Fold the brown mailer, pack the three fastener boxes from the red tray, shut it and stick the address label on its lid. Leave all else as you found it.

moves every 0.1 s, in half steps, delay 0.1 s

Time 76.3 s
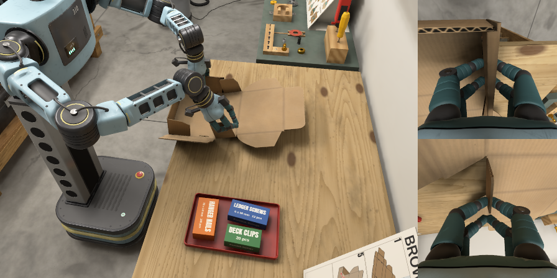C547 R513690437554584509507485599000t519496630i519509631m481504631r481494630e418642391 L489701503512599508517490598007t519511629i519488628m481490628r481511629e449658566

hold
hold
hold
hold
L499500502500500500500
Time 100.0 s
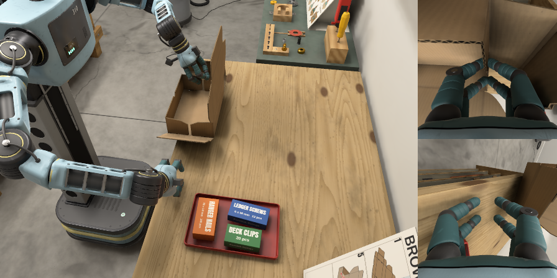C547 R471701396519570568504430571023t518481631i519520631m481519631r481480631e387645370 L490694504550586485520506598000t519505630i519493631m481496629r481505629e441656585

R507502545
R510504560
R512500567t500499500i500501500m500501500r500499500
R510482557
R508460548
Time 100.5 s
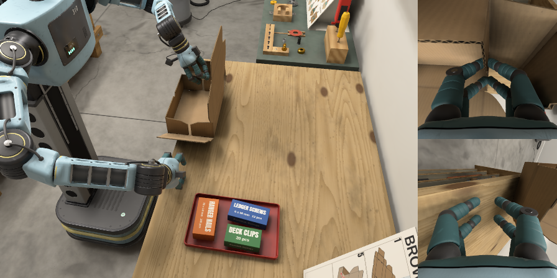C547 R472702404519571568504430571023t518480631i519520631m481520631r481480631e387645371 L490694504550586485520506598000t519505630i519493631m481496629r481505629e441656585

R507442542503500500500m500501500
R507434545506500499500t500499500i500501500 Lt500483492i500532477
R508436550506500499500
R509440556506500499500
R511446563506500499500
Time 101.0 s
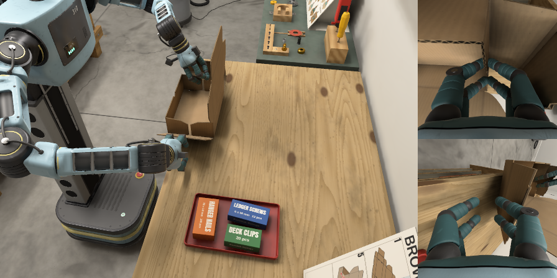C547 R474691413519569569504429570026t518479631i519521631m481521631r481479631e388643370 L490694504550586485520506598000t518506630i519493631m481496629r481505629e441656585

R511452569507498498500m500501500r500499500
R513460573508498499500
R512466577
R514476578507500498500
R512484580506500499500m500502500
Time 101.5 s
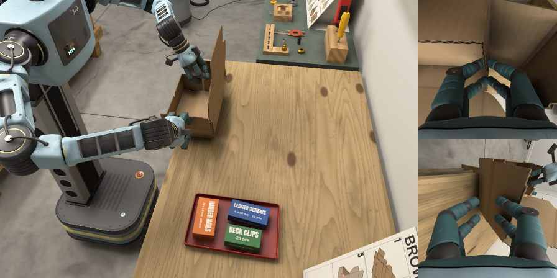C547 R476682427519566572503426567027t518479631i519521631m481521631r481478631e391642371 L490694504549586485520506598000t518506631i519493631m481496629r481506629e441656585

R511492571500500500500
R511498563492500501500
R509508552486502501500i500501500
R506516543483502502500
R505528532485502503500i500502500
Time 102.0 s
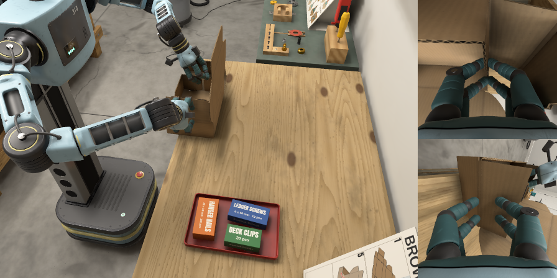C547 R478680440519568571504427568025t518479631i519520631m481522631r481478631e397643374 L490694504550585485520506598000t518506631i519493631m481497629r481506630e441656585

R502536523487502503500
R503542513i500502501m500499500
R501542506500500500500
R500538500504500498500
R500532497t500503500i500494500m500496500r500504500
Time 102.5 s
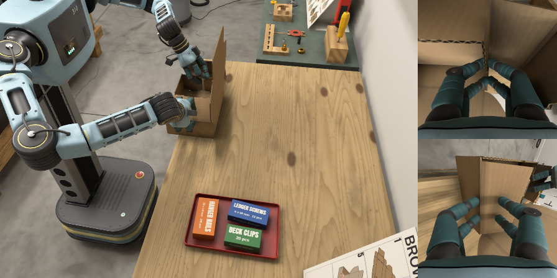C547 R479687444519572566505432573032t518479631i519526632m481522631r481478631e400644376 L490694504550585485520506598000t518506631i519493631m481497629r481506630e441656585

R500524500494500501500i500492499
R499516504482502503500t500502500m500498500r500502500
R500514510468502505500t500503499i500491497m500493498r500505498
R500514513458504507500t500504499i500491498m500492498r500506498
R501520514452504508500t500501500i500498500m500498500r500502500
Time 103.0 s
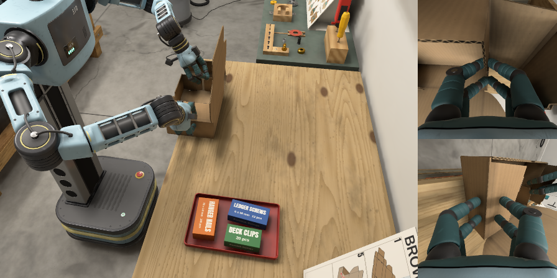C547 R479690445519576562506436576030t518482631i519527632m481521631r481481631e401645376 L490694504550585485520506598000t518506631i519493631m481497629r481506630e441656585

R501524514448506509500i500495499m500497499r500502500e554470529
R500528516448506509500t500504499i500490497m500492498r500507498
R500530513448506509500
R500534513454504509500i500494499
R500540513458504510500i500497500m500493498
